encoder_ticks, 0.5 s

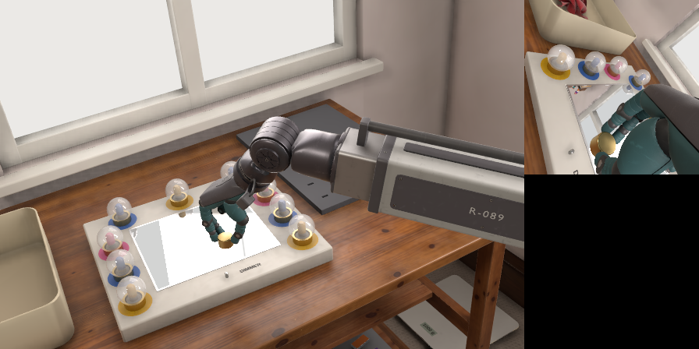R joints -19 99 40 -5 -62 7, 643 201 903, 1 -1 -100, 98 21 0, 20, tips 15 31 121, 23 67 123, 6 65 123, -8 29 64, -17 31 56. Torso joints 526. Base. Camera 13 777 1566, 57 -62 -54, -77 -63 -10
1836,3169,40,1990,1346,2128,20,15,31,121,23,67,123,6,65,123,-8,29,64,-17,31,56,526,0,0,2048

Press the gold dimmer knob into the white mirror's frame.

1821,3140,39,1981,1375,2147,6,17,48,115,23,58,121,6,56,119,-8,29,63,-16,30,58,526,0,0,2048
